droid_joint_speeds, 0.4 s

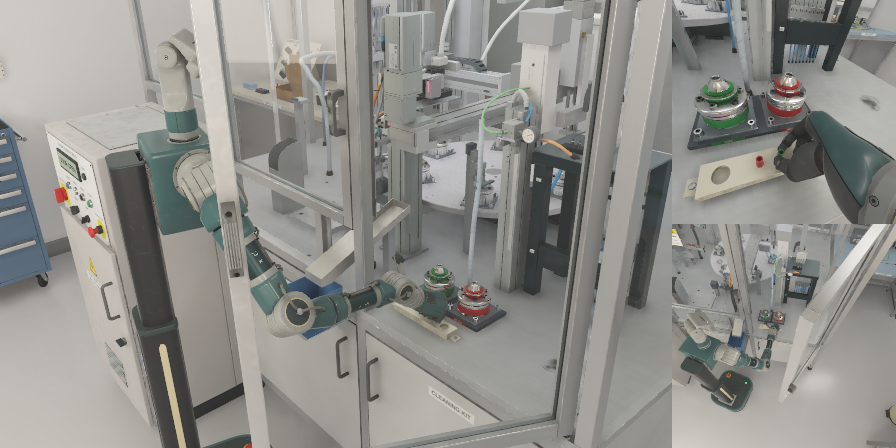R joints 17 30 -23 77 34 -37 43, 621 -213 39, 19 46 -87, 93 -36 2, 0, tips 15 37 124, 16 57 125, 7 44 69, -10 40 61, -21 39 55. Torso joints 806. Base. Camera -186 -1480 1034, 35 83 -43, 91 -41 -5

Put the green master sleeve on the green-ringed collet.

[0.02, 0.07, -0.02, 0.14, -0.02, -0.11, 0.11, 1.00, 0.000, 0.000, 0.000, 0.000, 0.000, 0.000, 0.000, 0.000, -0.008, 0.000, 0.001, -0.008, -0.001, 0.001, -0.006, -0.002, 0.000, 0.000, 0.000]
